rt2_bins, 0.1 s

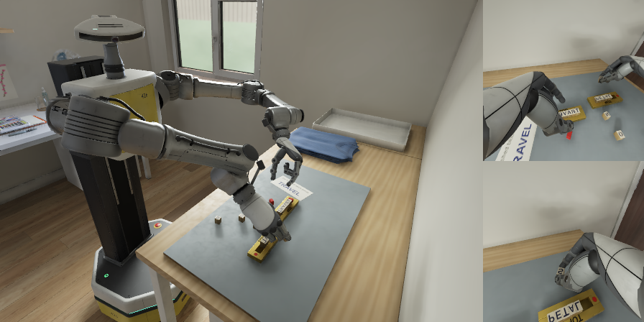R 768 -170 89, 45 36 -81, 67 -74 5, 5, tips 16 34 134, 17 64 135, 7 49 68, -11 46 60. L 693 40 122, -13 -55 -82, -99 17 5, 26, tips 14 -21 134, 16 -81 135, 7 -47 80, -11 -43 71. Base. Camera 863 -708 622, -34 80 -50, 91 41 2

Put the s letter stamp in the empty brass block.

0 123 124 129 126 126 139 255 128 128 128 128 128 128 128 128 128 128 128 128 128 128 128 128 128 128 190 128 128 128 128 128 128 128 128 128 128 128 128 128 128 128
